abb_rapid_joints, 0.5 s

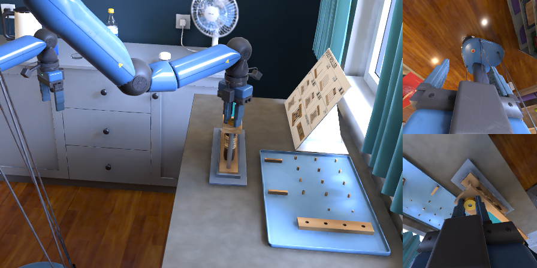R joints 8 34 68 0 -103 158, 628 -293 200, 0 0 -100, -25 97 0, 27. L joints 6 -29 132 0 -103 0, 256 233 144, 0 0 -100, 10 -100 0, 94. Torso joints 823. Base. Camera -234 -1254 832, 54 70 -47, 80 -59 4
T_ROB_R: MoveAbsJ [8.1,34.4,68.5,0.0,-102.9,157.7], vmax, fine, tool0;
T_ROB_R: g_MoveTo 27.2;
T_ROB_L: MoveAbsJ [5.9,-28.6,131.8,0.3,-103.1,-0.2], vmax, fine, tool0;
T_ROB_L: g_MoveTo 94.0;
Set_torso [823.2];
Set_base [0.0,0.0,0.0];

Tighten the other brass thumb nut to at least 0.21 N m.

T_ROB_R: MoveAbsJ [8.1,34.4,68.7,0.0,-103.1,168.2], vmax, fine, tool0;
T_ROB_R: g_MoveTo 21.4;
Set_base [0.2,0.0,0.0];
